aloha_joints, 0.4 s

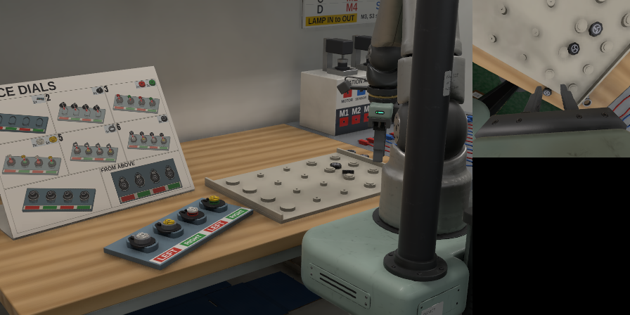R joints 39 16 2 132 0 32 -73, 332 -216 86, 1 0 -100, 60 -80 0, 37. Torso joints 508. Base. Camera -608 863 507, 77 -56 -29, -59 -81 0
[0.681, 0.275, 0.043, 2.307, -0.007, 0.557, -1.273, 0.33, 0.508, 0.000, 0.000, 0.000]

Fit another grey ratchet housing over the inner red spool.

[0.883, 0.408, 0.059, 2.126, -0.037, 0.611, -1.659, 0.33, 0.508, 0.000, 0.000, 0.000]
